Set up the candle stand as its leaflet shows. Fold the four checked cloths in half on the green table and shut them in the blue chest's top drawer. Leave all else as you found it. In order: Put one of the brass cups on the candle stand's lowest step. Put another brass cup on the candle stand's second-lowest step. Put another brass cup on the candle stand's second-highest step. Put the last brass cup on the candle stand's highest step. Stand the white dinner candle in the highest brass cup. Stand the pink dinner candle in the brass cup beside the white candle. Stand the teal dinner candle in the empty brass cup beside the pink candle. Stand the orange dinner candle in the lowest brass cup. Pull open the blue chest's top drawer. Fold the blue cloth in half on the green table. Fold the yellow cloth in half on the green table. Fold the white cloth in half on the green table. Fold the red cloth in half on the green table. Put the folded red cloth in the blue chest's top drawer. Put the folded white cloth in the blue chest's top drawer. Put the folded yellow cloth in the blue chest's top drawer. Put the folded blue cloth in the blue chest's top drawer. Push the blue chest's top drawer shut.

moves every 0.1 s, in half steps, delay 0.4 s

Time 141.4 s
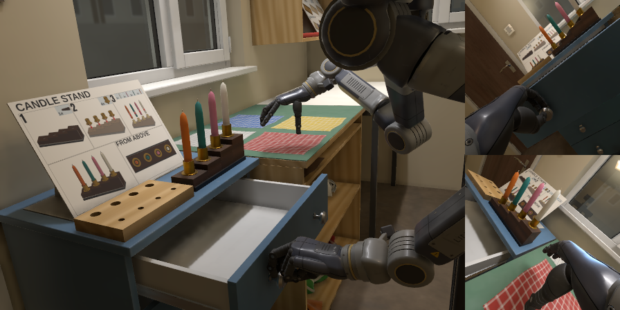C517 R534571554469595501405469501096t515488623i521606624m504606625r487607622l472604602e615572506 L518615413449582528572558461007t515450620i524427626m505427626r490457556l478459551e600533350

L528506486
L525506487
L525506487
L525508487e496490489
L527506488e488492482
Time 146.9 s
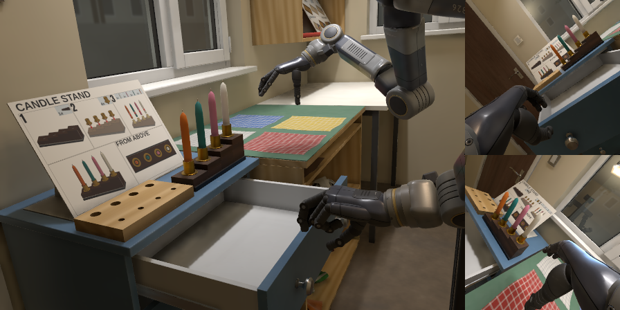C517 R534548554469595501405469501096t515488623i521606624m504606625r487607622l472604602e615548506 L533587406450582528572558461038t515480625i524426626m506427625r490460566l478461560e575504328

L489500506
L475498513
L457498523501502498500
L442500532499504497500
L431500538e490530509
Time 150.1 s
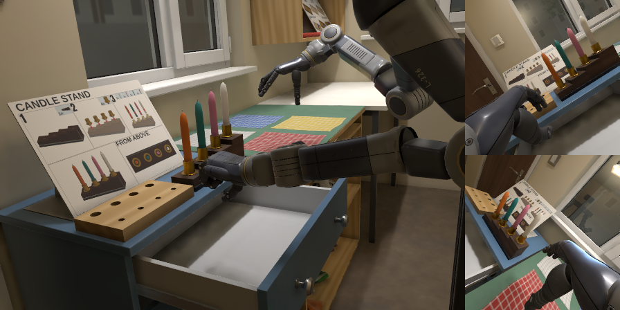C517 R534548554469595501405469502096t515488623i521606624m504606625r487607622l472604602e615548506 L487578454464578551565560453038t515480625i524426626m506427625r490460566l478461560e575540360

L551420577504544491500e454528561
L545434557492540492500e445526557
L533450534481534494500e437522553
L518468510469524495500e432516546
L497484488460512498500
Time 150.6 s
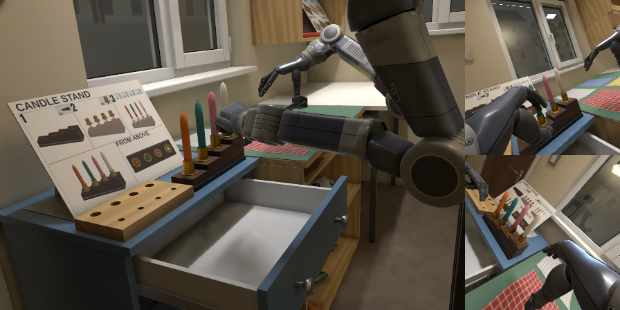C517 R534548554469595501405469502096t515488623i521606624m504606625r487607622l472604602e615548506 L502555485496569573549565442038t515480625i524426626m506427625r490460566l478461560e568548375

L481494470455500498500
L465500454452488499500e425500522
L454504441454478500500e423496510
L447504431455470502500e429492502
L450500430460466502500e435490500
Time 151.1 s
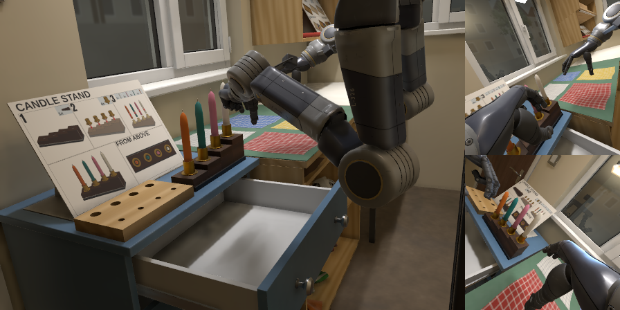C517 R534548554469595501405469502096t515488623i521606624m504606625r487607622l472604602e615548506 L506547489514585550537543418038t515480625i524426626m506427625r490460566l478461560e551553388

L452496431468464503500e441488496
L458496436473466506500e450490494
L468494444478470506500e459490493
L477492457483478504500e467490494
L486494472490486502500e479492497
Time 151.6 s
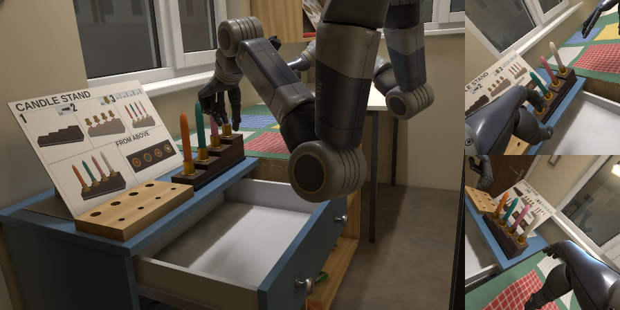C517 R534548554469595501405469501096t515488623i521606624m504606625r487607622l472604602e615548506 L493548471505599515559509420038t515480625i524426626m506427625r490460566l478461560e532552391

L495498487e490496498
L500500496498498499500e496498500
Le497498501
hold
hold
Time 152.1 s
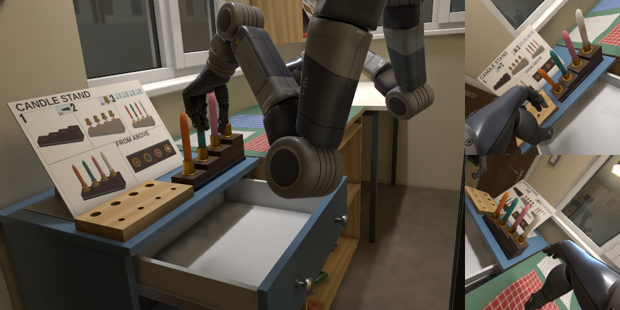C517 R534548554469595501405469501096t515488623i521606624m504606625r487607622l472604602e615548506 L485547458500600500575500434038t515480625i524426626m506427625r490460566l478461560e523550389

hold
Ri501500500r500492501l500499501 L501498498
Ri502500500m501500500r500462496l502480507
Rm502500500r502438471l505448498
Ri502500500m502500500r502449450l507439471
Rr503477453l505462452
Rl502489465
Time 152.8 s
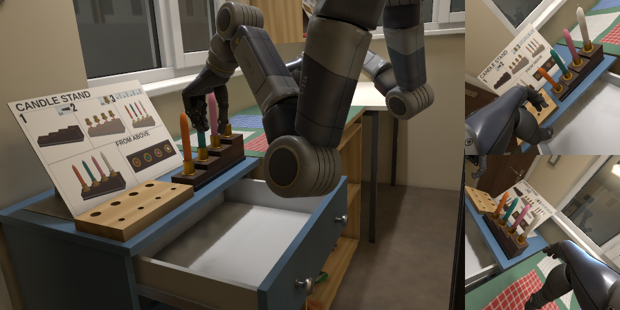C517 R534548554469595501405469502096t515488623i521606624m504606625r488604622l472604602e615548506 L485547458501600500575499434038t515480625i524426626m506427625r490460566l478461560e523550389

Rl500501484
Rr500500498
R500498496t500508501i500489501m500492500r500500499l500500497 Lt500503500i500497500m500497500
R496498489500502500500t500512501i500485501m500488500 L500498500
R487496479499504497500t500513501i500487500m500488500 L498498499
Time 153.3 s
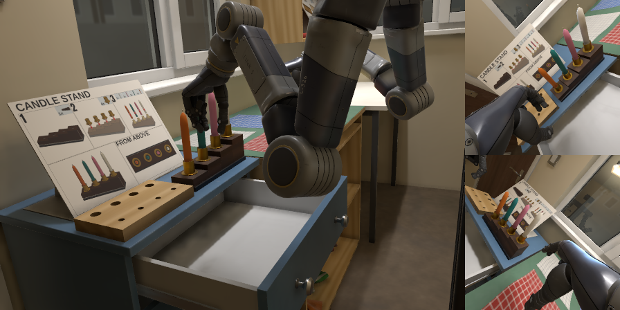C517 R534548554469595501405469502096t515488623i524605624m506606625r490540569l479538565e615548506 L485546458501600500575499434038t515480625i524426626m506427625r490460566l478461560e523550389

R480496467499506493500t500512500i500489500m500488500 L496498500
R472496455500506491500t500513500i500488500m500488500 L496498500
R469494447500508491500t500513500i500489500m500488500 L495496502
R466492444498508490500t500510500i500495500m500489500 L495496502
R463492445498508490500t500503500i500497500m500495500 L495496502
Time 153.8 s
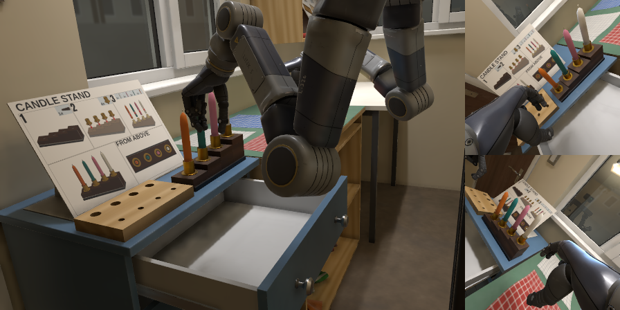C517 R533547552470595501405470503078t515500624i524591625m506595625r490540566l478539559e614549505 L485546459501600500575499434043t515482625i524424626m506424625r490460566l478461560e522549389

R463494445500508491500t500502500m500497500e488498517 L495496502501500503500
R466494444500510491500t500504499i500496499m500498499r500500499e488496523 L495496502
R466494444498510490500t500502500i500499500m500499500 L495496502
R465494445498508490500t500504500i500498500m500497500 L494496504
R465494445500508491500t500499500i500501500m500500501 L494496504
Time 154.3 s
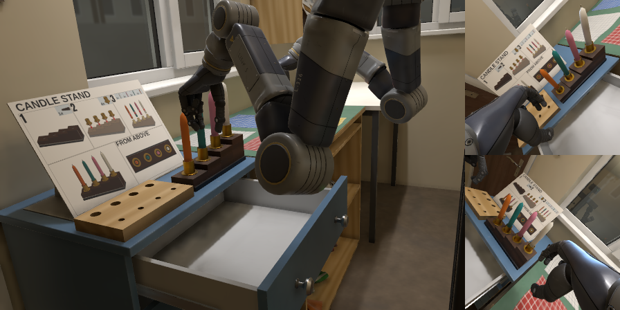C517 R524546538479598501403479511047t515516624i524578625m506578625r490540566l478539559e610550504 L483546459501600500575499434044t515483625i524424626m506424625r490460566l478461560e520548390

R465494445500510491500i500501500m500501500r500500501 L493496501
R466494444498510490500t500498500 L493496501
R464494443498508490500 L495496502
R466494448500508491500 L495496502
R470494454499508493500 L495496502
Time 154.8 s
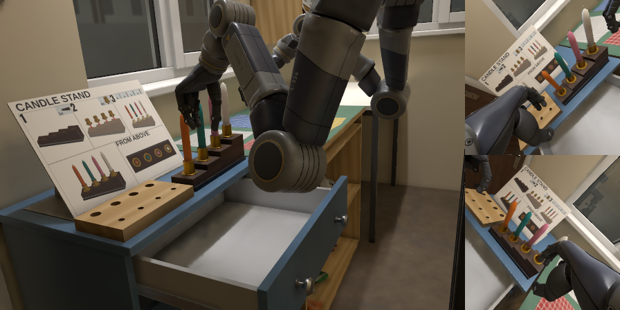C517 R514545523489599501403489519041t515519624i524575625m506575625r490540566l478539559e604548513 L481545461500600500575500434044t515483625i524424626m506424625r490460566l478461560e517548390

R478496464498506495500e454480519
R487498475499504497500 L500498500
R495498487499502497500
hold
hold
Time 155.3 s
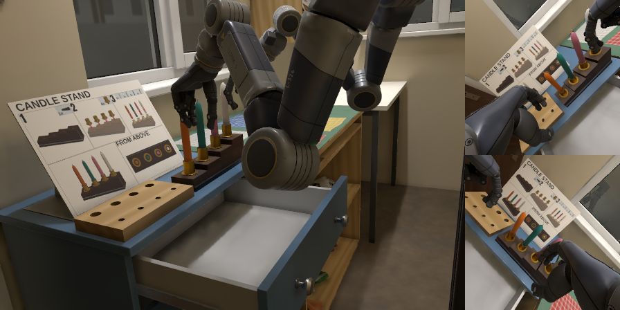C517 R506544510497600501404497527044t515517624i524576625m506577625r490540566l478539559e588542523 L479544462499600500576500434044t515483625i524424626m506424625r490460566l478461560e515547391

R501500498
hold
hold
hold
hold
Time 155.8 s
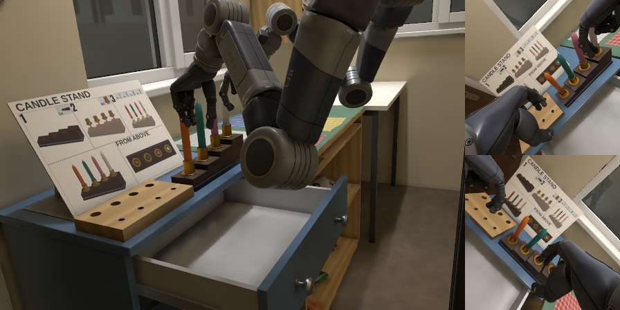C517 R503544506500600500404500530044t515517624i524576625m506577625r490540566l478539559e584540525 L479544462500600500575500434044t515483625i524424626m506424625r490460566l478461560e515546391

L503498499
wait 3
B500498500
B500491500
B499482500
B499472500
B499463500
B498455500
B498449501
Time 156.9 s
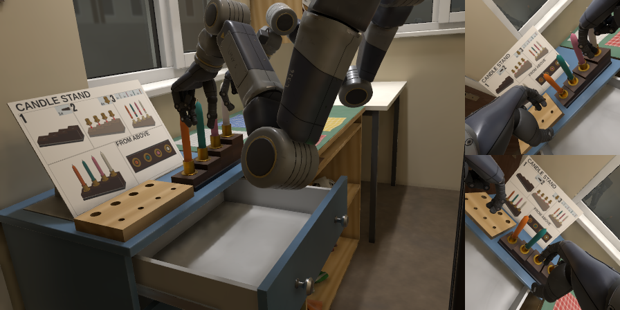C517 R503544506500600500404500529044t515517624i524576625m506577625r490540566l478539559e584540526 L479544462500600500575500434044t515483625i524424626m506424625r490460566l478461560e515546392

B498443501
B498439500
B497436500
B497434501
B498434501
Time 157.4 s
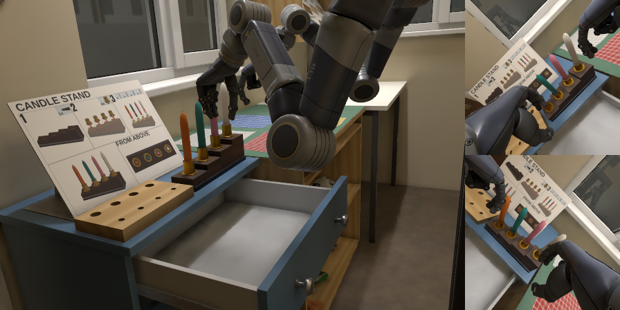C517 R516544528500600500404500529044t515517624i524576625m506577625r490540566l478539559e596540544 L492544484500600500576500434044t515483625i524424626m506424625r490460566l478461560e526546410

B498435500
B498438500
B498442501
R502498496 B498448501
B498454500
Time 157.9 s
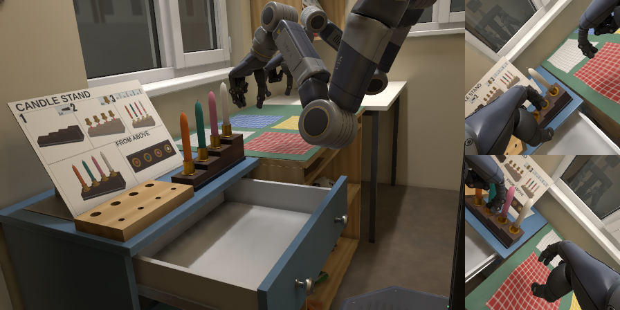C517 R535544559500600500404500529044t515517624i524576625m506577625r490540566l478539559e614540575 L511544515499600500576500435044t515483625i524424626m506424625r490460566l478461560e545546441

B498461500
B499470500
B499479500
B499488500
B500495500
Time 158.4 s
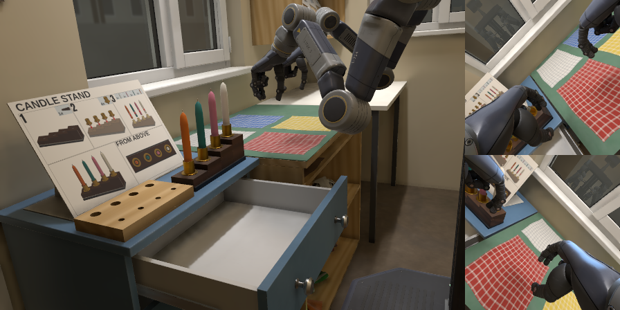C517 R550544584500600499404500529044t515517624i524576625m506577625r490540566l478539559e630540601 L526544540499600500576500435044t515483625i524424626m506424625r490460566l478461560e561546467

B502492500
B503482500
B504471500
B506461500
L508498508 B507453500
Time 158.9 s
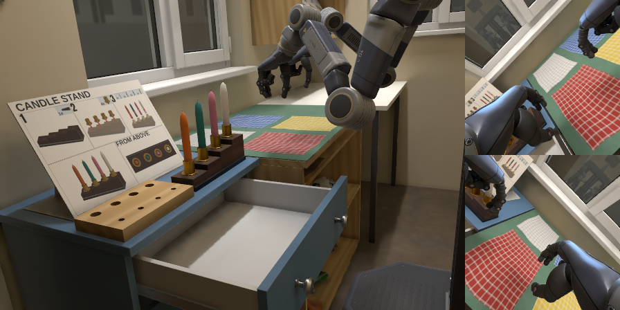C517 R554544591500600500404500529044t515517624i524576625m506577625r490540566l478539559e635540610 L530544547499600500576500435044t515483625i524424626m506424625r490460566l478461560e567547476

B508447500
B509442500
B509438501
B509436501
B509436500
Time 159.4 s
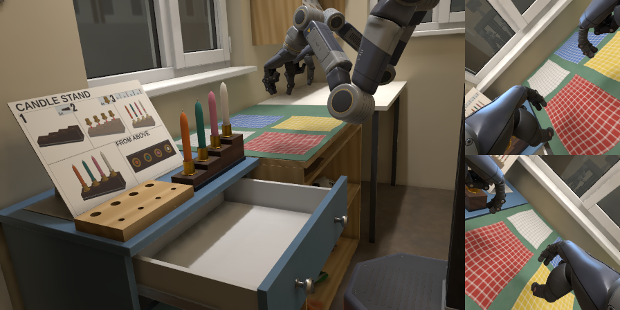C517 R561544610500600500404500529044t515517624i524576625m506577625r490540566l478539559e641540626 L538544566500600500576500435044t515483625i524424626m506424625r490460566l478461560e572546492

B509438500
B509441500
B509446500
B507452500
B506460500
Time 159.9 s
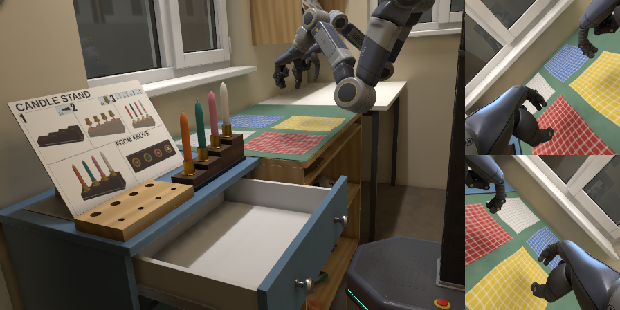C517 R574544643500600500404500529044t515517624i524576625m506577625r490540566l478539559e653540659 L550544599499600500576500435044t515483625i524424626m506424625r490460566l478461560e585547524

B505468500
B503478500
B501489500
hold
hold
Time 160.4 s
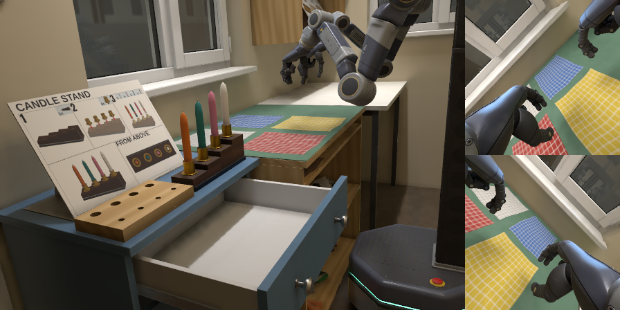C517 R583544668500600499404500529044t515517624i524576625m506577625r490540566l478539559e663540686 L559544624499600500576500435044t515483625i524424626m506424625r490460566l478461560e595547551

hold
hold
hold
hold
hold
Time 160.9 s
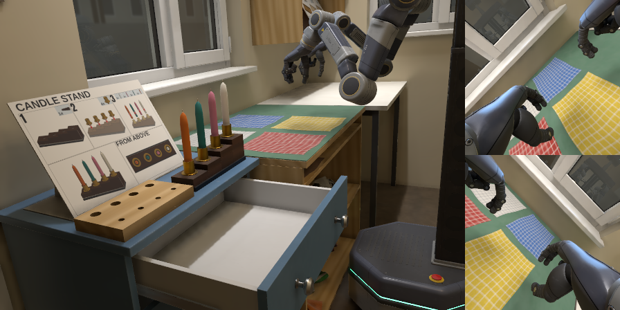C517 R584544671500600500404500529044t515517624i524576625m506577625r490540566l478539559e665540691 L560544627500600500576500435044t515483625i524424626m506424625r490460566l478461560e597547557

hold
R501500498 L501500498
R503508499e500508500 L503508499e500508500
R503522499e499524502 L503522499e498524499
R501536498e500538500 L503538499e500538500
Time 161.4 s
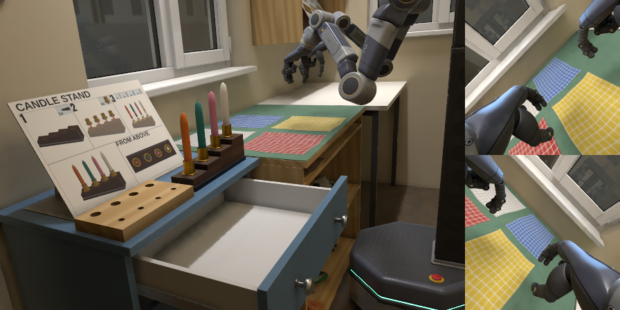C517 R584544672500600500404500529044t515517624i524576625m506577625r490540566l478539559e665540691 L561544628500600500576500435044t515483625i524424626m506424625r490460566l478461560e597547557

R500548500e504544495 L501548498e507544499
R500550500e507546494 L501550498e510544498
R503544499e503542497 L501544498e504542500
R503538499e500540500 L501538498e497540501
R503536499e497538503 L502536501e495538502
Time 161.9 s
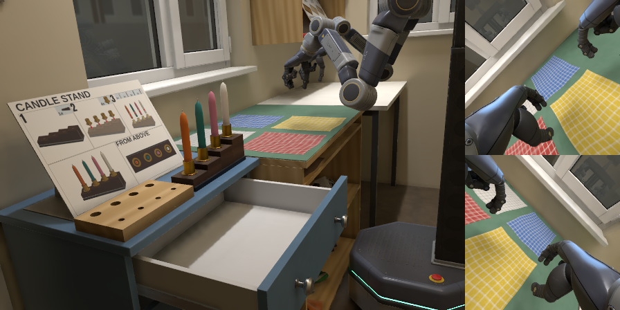C517 R584550672500600500404500529044t515517624i524576625m506577625r490540566l478539559e665545691 L561550628500600500576500435044t515483625i524424626m506424625r490460566l478461560e597551557

R503538499e497538501 L502538501e497540501
R500534500e496536505 L501532498e493538501
R500520500e490526509 L501520498e486528503
hold
hold
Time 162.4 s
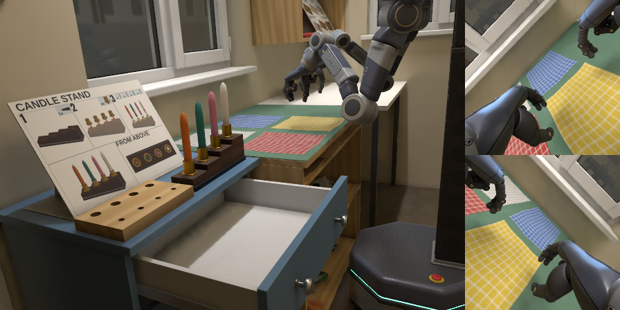C517 R584562672500600500404500529044t515517624i524576625m506577625r490540566l478539559e666557690 L561563628500600500576500435044t515483625i524424626m506424625r490460566l478461560e598563557

hold
hold
R503500499
R500500500t500499500i500501500m500501500 L498500499t500501500i500499500m500499500
R492502503 L492500503
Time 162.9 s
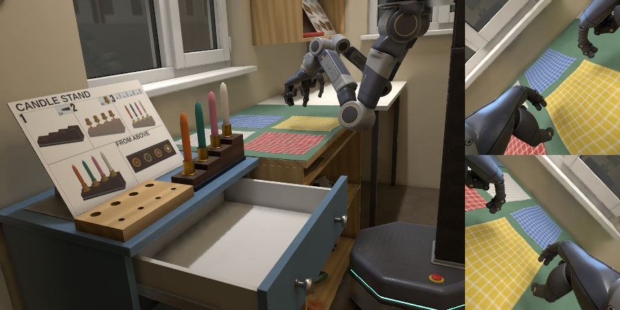C517 R584566672500600500404500529044t515517624i524576625m506577625r490540566l478539559e665563692 L560566628499600500576500435044t515483625i524424626m506424625r490460566l478461560e597569557

R481504509 L480502511
R468506519 L466506518
R456508526500502500500 L455508524
R445510531 L445510531502498501500
R442510533501502503500 L440510533
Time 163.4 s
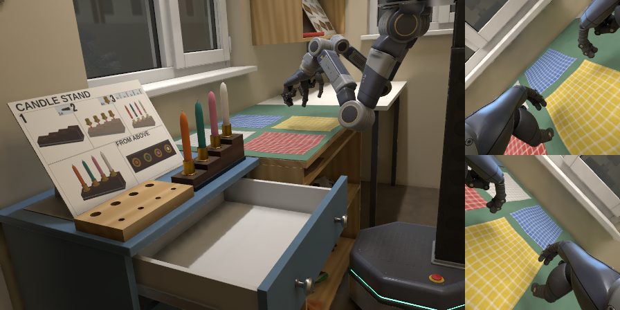C517 R583567672500600500404500529046t515517624i524577625m506578625r490540566l478539559e665562692 L559566629500600500576500435045t515483625i524423626m507423625r490460566l478461560e596569557

R442510533 L438510532
R442510533501502503500e471476516 L440510533
R442510533 L438510532502498501500
R442510533 L437510534
R442510533501502503500 L437510534501498503500
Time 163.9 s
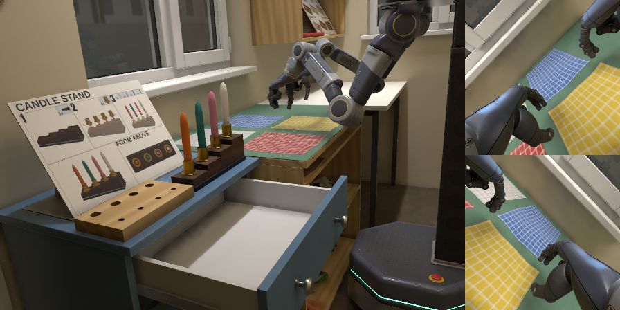C517 R570569680500600500405501530046t515516624i524577625m506578625r490540566l478539559e658559695 L546569636500600500576500435046t515483625i524423626m507423625r490460566l478461560e589565560

R442510533 L440510533
R442510533501502503500 L440510533e469468521
R442512532 L440512533
R442516532 L440516533502498501500
R445522531501502503500 L441522531
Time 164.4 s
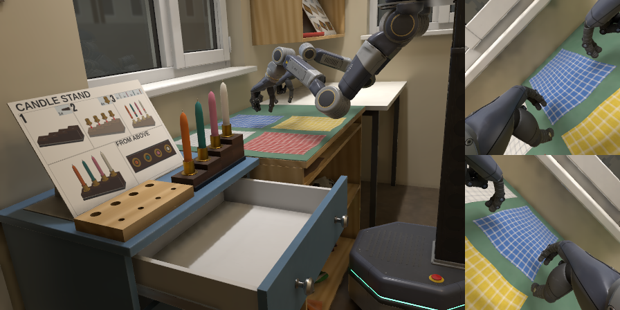C517 R552573690500600500405500531046t515516624i524577625m506578625r490540566l478539559e649552697 L527572646500600500577500436046t515483625i524423626m507423625r490460566l478461560e580558566

R450530530 L446530529
R456536526 L454536526501500503500
R463536521 L460536522
R471530516 L469532517
R483520510 L480520511
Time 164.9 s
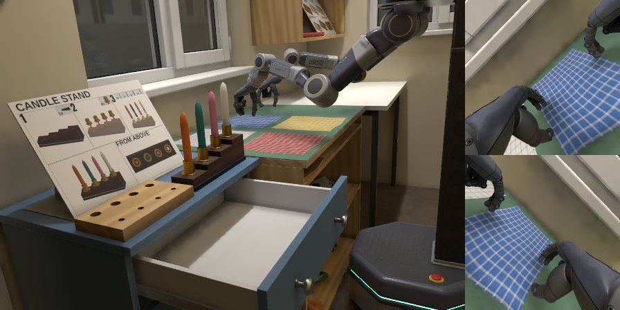C517 R537577698499600500405499532046t515516624i524577625m506578625r490540566l478539559e639545697 L511577654500600501578500437046t515483625i524423626m507423625r490460566l478461560e572548574

R491510505 L491510505
R497502501
hold
hold
hold
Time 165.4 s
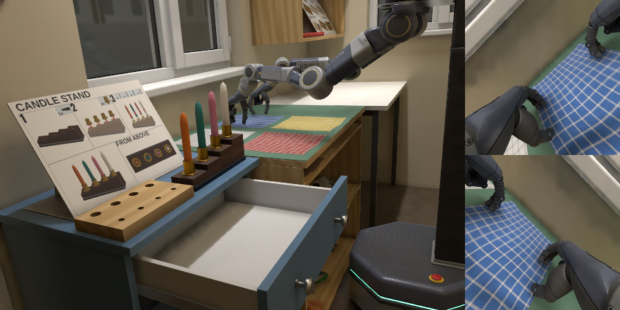C517 R527586704499600500405499533046t515516624i524577625m506578625r490540566l478539559e631541693 L501586660499600501578501437046t515483625i524423626m507423625r490460566l478461560e570542582

R503502499 L501500498
L503502499
R501504498 L503506499
R500508500 L503508499
R502510501 L503508499
R503508499e497494501 L502508501
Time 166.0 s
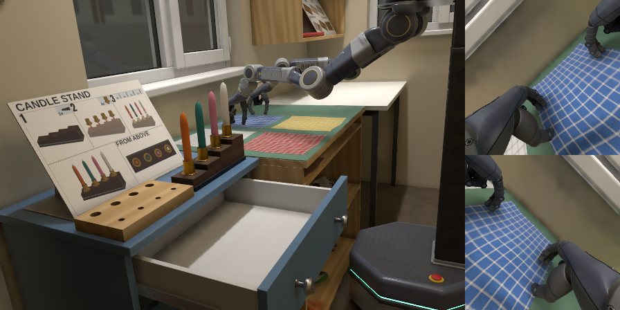C517 R526586704498600500406498533046t515516624i524577625m506578625r490540566l478539559e631541693 L500586660499600501578501437046t515483625i524423626m507423625r490460566l478461560e570542582

R503506499 L502506501
L501508498
R503508499 Lt501500500
hold
Lt501499500
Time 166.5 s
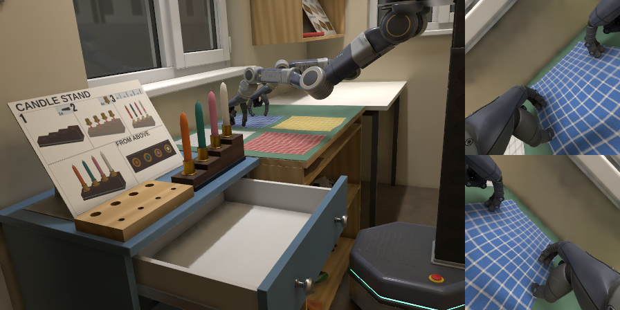C517 R526588704498600500405498533046t515516624i524577625m506578625r490540566l478539559e631540693 L500588660499600501578502437046t514484625i524423626m507423625r490460566l478461560e571542583

hold
Rt501504501i500496500m500496500 Lt501495500i500505500m500504500
R503506499i500495500m500495500 L503506497m500505500
R503504499t500505500i500495500m500495500 L503504499t501495500i500506500m500505500
Rt500506500i500495500m500495500 L501504498t501495500i500506500m500505500
Ri500495500m500495500 Lt501494500i500506500m500505500
Rt501501500i500495500m500495500 Li500506500m500505500
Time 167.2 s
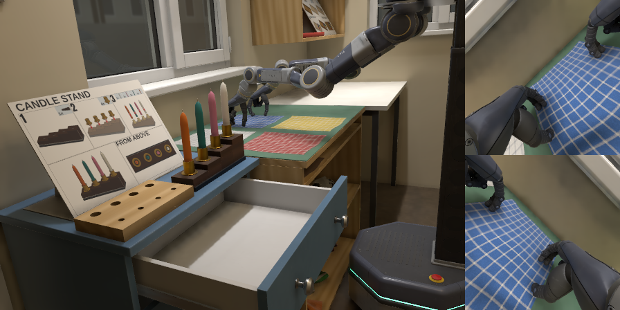C517 R526588704498600500405498533045t515517624i524576625m506577625r490540566l478539559e630540693 L500588661499600501578501437045t514484624i524424626m506424625r490460566l478461560e570542583

Ri500495500m500495500 Lt501498500i500506500m500505500
Ri500495500m500495500 Li500506500m500505500
Ri500495500m500495500 Li500506500m500505500
Ri500495500m500495500 Li500506500m500505500
Ri500495500m500495500 Li500506500m500505500
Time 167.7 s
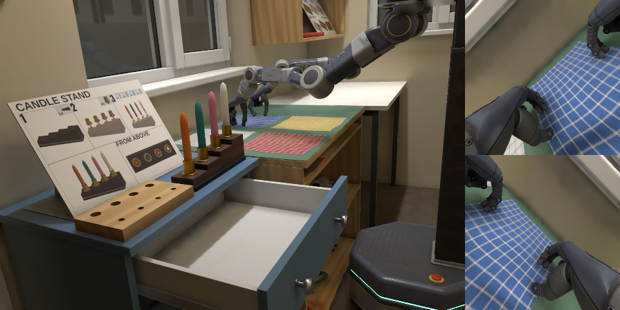C517 R526588704499600500405499533035t514518625i524567625m506568625r490540566l478539559e630540693 L500588660499600501578501437034t514482625i524434626m506433625r490460566l478461560e570542583

Ri500495500m500495500 Li500506500m500505500
Ri500495500m500495500 Li500507500m500505500
Ri500495500m500495500 Li500507499m500505500
Ri500495500m500495500 Li499506499m500505500
Ri500494500m500495500 Li499504499m500506500
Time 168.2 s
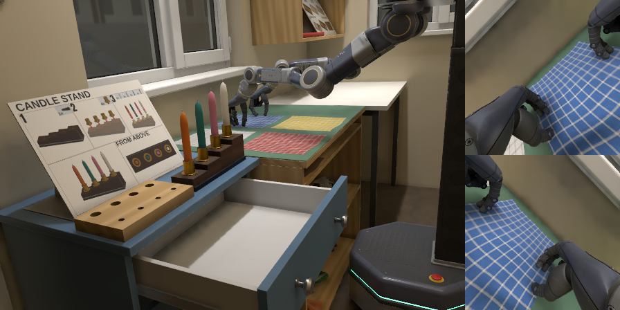C517 R526588704499600500405498533028t514517625i524559625m506560625r490540566l478539559e630540693 L500588661499600501578501437026t514483625i524443626m506441625r490460566l478461560e570542583

Ri499494499m500495500 Lm500506499
Ri499495499m500495500 Lt501488498i500502499m500503498
Rt501513498i499497499m500497498r500500499 Lt502476495i498507497m499506496r500500498l501499498
Rt502526495i497492497m499492495r500500497l501501498 Lt503465491i496511495m498510494r500500497
Rt503537489i496488494m499488492 Lt503470490i496511495m498511494r500500497l501500497
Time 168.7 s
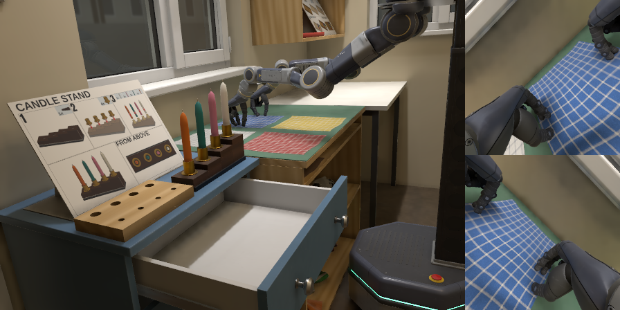C517 R526588704498600500405498533020t514517625i524552626m506552626r490540566l478539559e630540693 L500588661499600501578501437017t514483625i523453625m507449626r490460566l478461560e570542583

Rt503531489i496489494m499488493r500500497l501501497 Lt503477491m498510496r500500497l500500498
Rt500495502i502504502m501504504r500500502l500500502 Lt503477491m498509496r500500497l500500498
Rt501505499i501500500m501504502r500500502l500500502 Lt503477490i497511494r500500497l500500498
Rt500502502i501503501m501505503r500500503l500499503 Lt503476490r500500497l501499498
Lm499508495r500499497l500499498
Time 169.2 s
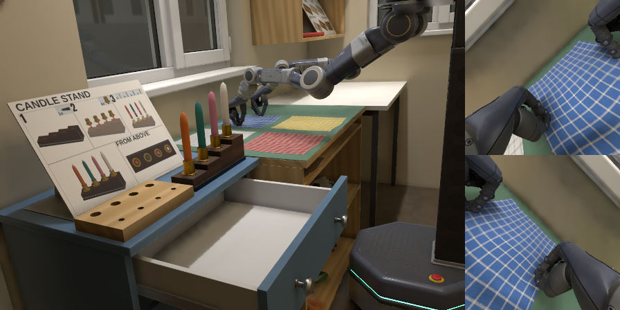C517 R526589704499600500405499533000t515534622i521542623m505542621r490540564l479539558e631540693 L500589661499600501578501437000t515464622i522457623m506458621r490460563l479460557e571542583

R503496499t500503501 L503496499r500499497l500499498
R501492498500502500500t500505500 L502490501500498500500l500500498
R500488500500502500500t500505500 L500484500r499499498l500499498
R501484498501502498500t499505500 L503482499500498500500
R503488499t499506500 L503486497r500499499
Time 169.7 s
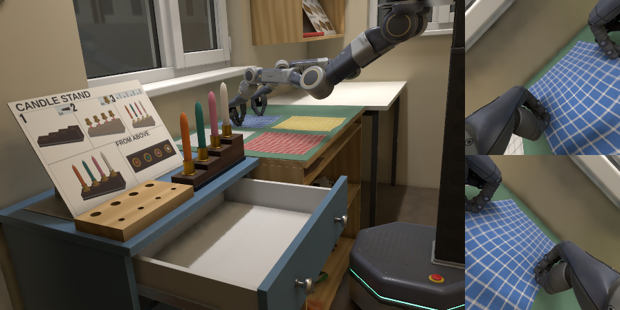C517 R526588704498600501406498533000t515536624i524547624m506546624r491540566l479539560e631540693 L500589660499600501578501437000t515463622i522456624m505459622r490460559l479460554e571542583

Rt499507499m500499500 Lr500498499
R503498499t500503499i499501500m500503500
Ri499501500 Li498509495m499504495
Rt499503499 Lt502484494i499506497m500501497r500499498l500499498
Rt500505498i499498499m500499499r500501499l500501499 Lt501492497i500503498m500498500l500500499
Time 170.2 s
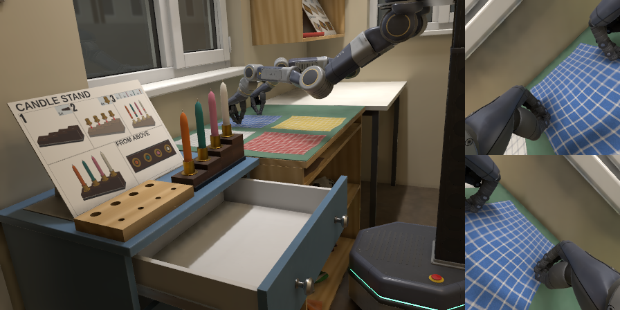C517 R526586705499600501406499534000t515539625i524548625m506547625r491540567l479539560e630539693 L500586661499600501579501438000t515462622i522455624m505459622r490458556l478458551e570542582

Rt499496501i501506502m500507502 Lt500501500i503496501m500491503r499500500
Rt499472503i504526504m501530505 Lt498524504i504473505m502470507r500503503l501503503
Rt499452500i501545501m502548502 Lt499544503i505450502m501450506r500503508l501503509
Rt500455496i499543496m499543497 Lt500546499i502455499m499453501
Li498470495
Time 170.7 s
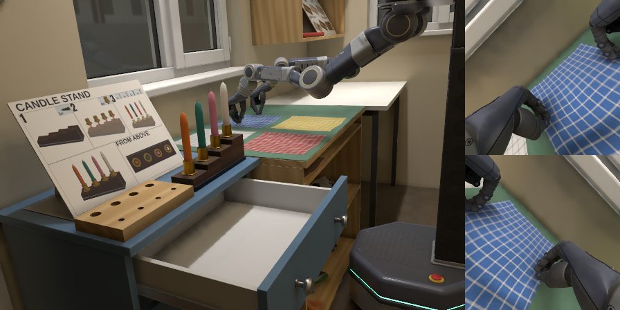C517 R526586705499600501406499534000t516542625i524551626m506550625r491540566l479539560e630539693 L500586660499600501579501438000t516462622i522453624m506456622r490456554l478458550e570542583

Ri498512496m499511497 Li497486496m499485496r500500502
Rm500504499 Lt500503499r500500502l500500501
Ri499502500 Li499498500r500500502
Lt500499500r500500502
Lr500500502
